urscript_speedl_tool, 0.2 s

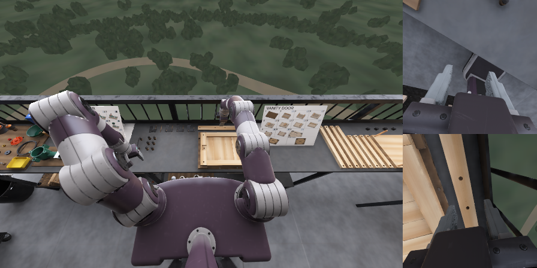R 152 815 625, 0 98 18, 0 -18 98, 49. L -370 719 279, 0 100 -1, 93 0 36, 60. Base. Camera 908, 0 85 53, 100 0 0

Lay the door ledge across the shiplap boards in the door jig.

speedl(in_tool([-0.001, -0.018, 0.087, 0.00, 0.00, 0.00]), a=5) # right
rq_move(122) # right
speedl(in_tool([0.000, 0.001, 0.088, 0.00, 0.00, 0.00]), a=5) # left
rq_move(92) # left
set_base([0.000, 0.000, 0.00])
